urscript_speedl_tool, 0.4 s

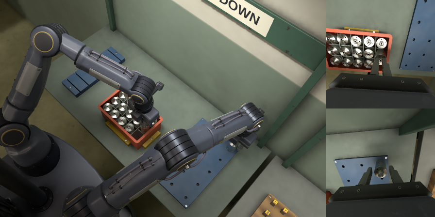R 302 1070 452, 0 100 0, 73 0 -69, 50. L -43 1008 506, 0 100 0, 72 0 -69, 9. Base. Camera 1138, 2 87 49, 100 -3 0

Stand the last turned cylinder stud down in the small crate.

speedl(in_tool([0.000, 0.000, 0.017, 0.00, 0.00, 0.00]), a=5) # right
rq_move(140) # right
speedl(in_tool([0.001, 0.001, 0.080, 0.00, 0.00, 0.00]), a=5) # left
rq_move(254) # left
set_base([0.000, 0.000, 0.000])
